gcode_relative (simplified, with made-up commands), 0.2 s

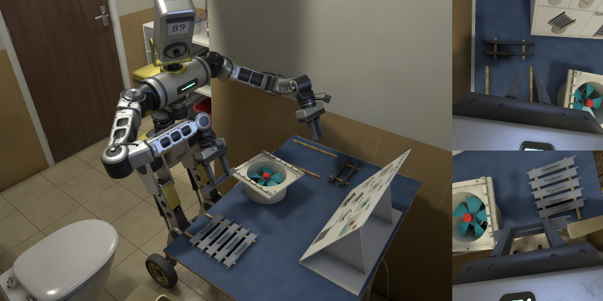R 416 -186 995, 41 -3 -91, -6 -100 0, 59. L 579 220 1013, 49 -10 -86, -20 -98 0, 22. Base. Camera 1047 -948 1810, -51 64 -58, 79 61 -1

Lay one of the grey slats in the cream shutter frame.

T1 G91 G1 X3.0 Y47.1 Z0.6 A-0.1 B0.0 C-1.4 S55.3
